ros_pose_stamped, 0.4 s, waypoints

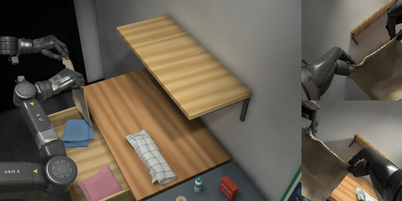R 534 81 961, 65 16 -74, 72 18 67, 0, tips 15 36 125, 24 51 126, 7 51 126, -10 43 56, -22 42 51. L 534 268 971, 65 -16 -74, -72 18 -67, 0, tips 16 -37 125, 24 -51 126, 2 -48 126, -10 -43 56, -22 -42 51. Base. Camera 348 -911 1771, 32 66 -68, 89 -45 -1
right_pose: {position: {x: 0.5339, y: 0.0806, z: 0.9611}, orientation: {x: 0.573, y: 0.737, z: 0.282, w: 0.222}}
right_gripper: {position: 0.0000}
right_thumb: {thumb_x: 0.0153, thumb_y: 0.0359, thumb_z: 0.1250}
right_index: {index_x: 0.0242, index_y: 0.0505, index_z: 0.1258}
right_middle: {middle_x: 0.0072, middle_y: 0.0511, middle_z: 0.1261}
right_ring: {ring_x: -0.0101, ring_y: 0.0427, ring_z: 0.0559}
right_little: {little_x: -0.0219, little_y: 0.0416, little_z: 0.0511}
left_pose: {position: {x: 0.5339, y: 0.2684, z: 0.9713}, orientation: {x: -0.575, y: 0.736, z: -0.282, w: 0.221}}
left_gripper: {position: 0.0000}
left_thumb: {thumb_x: 0.0158, thumb_y: -0.0372, thumb_z: 0.1253}
left_index: {index_x: 0.0243, index_y: -0.0508, index_z: 0.1259}
left_middle: {middle_x: 0.0020, middle_y: -0.0478, middle_z: 0.1256}
left_ring: {ring_x: -0.0098, ring_y: -0.0426, ring_z: 0.0559}
left_little: {little_x: -0.0220, little_y: -0.0419, little_z: 0.0510}
base: {forward: 0.0000, left: 0.0000, turn_left: 0.000}

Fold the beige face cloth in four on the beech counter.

right_pose: {position: {x: 0.5636, y: 0.0805, z: 0.9529}, orientation: {x: 0.573, y: 0.742, z: 0.273, w: 0.214}}
right_thumb: {thumb_x: 0.0166, thumb_y: 0.0569, thumb_z: 0.1172}
right_index: {index_x: 0.0210, index_y: 0.0396, index_z: 0.1213}
right_middle: {middle_x: 0.0055, middle_y: 0.0412, middle_z: 0.1204}
right_ring: {ring_x: -0.0106, ring_y: 0.0422, ring_z: 0.0564}
right_little: {little_x: -0.0215, little_y: 0.0417, little_z: 0.0511}
left_pose: {position: {x: 0.5655, y: 0.2688, z: 0.9616}, orientation: {x: -0.577, y: 0.739, z: -0.272, w: 0.216}}
left_thumb: {thumb_x: 0.0171, thumb_y: -0.0580, thumb_z: 0.1176}
left_index: {index_x: 0.0215, index_y: -0.0408, index_z: 0.1221}
left_middle: {middle_x: 0.0047, middle_y: -0.0387, middle_z: 0.1205}
left_ring: {ring_x: -0.0099, ring_y: -0.0421, ring_z: 0.0564}
left_little: {little_x: -0.0214, little_y: -0.0411, little_z: 0.0513}
